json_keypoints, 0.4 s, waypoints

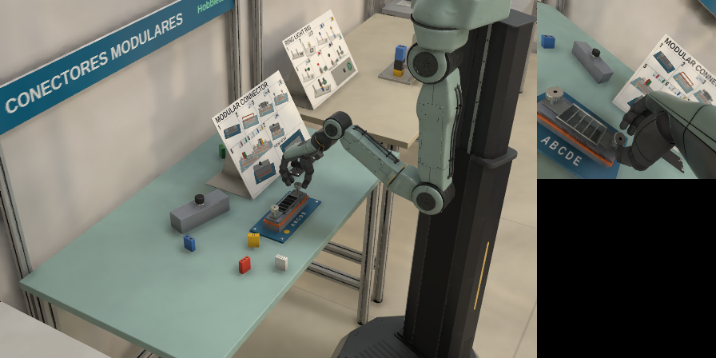R 244 -359 83, 0 0 -100, 42 -91 0, 32, tips 17 30 149, 31 81 150, 8 81 150, -13 48 80. Base. Camera 1388 1144 1335, -47 -69 -55, -82 57 -1
{"arm": {"points": [244.3, -359.4, 203.0, 233.5, -335.9, 83.0, 255.1, -382.7, 83.0], "thumb": [17.3, 30.1, 148.5], "index": [30.7, 80.6, 149.6], "middle": [8.2, 80.8, 150.1], "ring": [-13.3, 48.5, 79.6]}, "base": [0.0, 0.0, 0.000]}

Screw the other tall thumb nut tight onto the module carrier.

{"arm": {"points": [247.4, -347.5, 203.3, 232.0, -327.3, 83.3, 262.8, -367.6, 83.3], "thumb": [20.4, 30.9, 148.5], "index": [30.7, 80.3, 149.6], "ring": [-13.3, 48.5, 79.7]}, "base": [0.3, 0.0, 0.001]}
